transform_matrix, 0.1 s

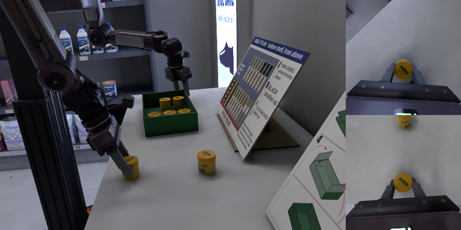R 237 -393 33, 37 2 -93, 6 -100 0, 44. L 418 206 34, 15 15 -98, 69 -72 0, 44. Base. Camera 353 -1036 389, 1 94 -34, 100 -4 -8
right matrix: 0.926 0.062 0.371 0.237 0.057 -0.998 0.024 -0.393 0.372 -0.001 -0.928 0.033; gripper: 0.044
left matrix: 0.705 0.693 0.149 0.418 0.678 -0.721 0.146 0.206 0.209 -0.001 -0.978 0.034; gripper: 0.044
base: 0.000 0.000 0.000

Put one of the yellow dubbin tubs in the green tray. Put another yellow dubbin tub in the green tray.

right matrix: 0.926 0.062 0.371 0.237 0.057 -0.998 0.024 -0.392 0.372 -0.001 -0.928 0.050; gripper: 0.034
left matrix: 0.705 0.693 0.149 0.418 0.678 -0.721 0.146 0.206 0.209 -0.002 -0.978 0.054; gripper: 0.034
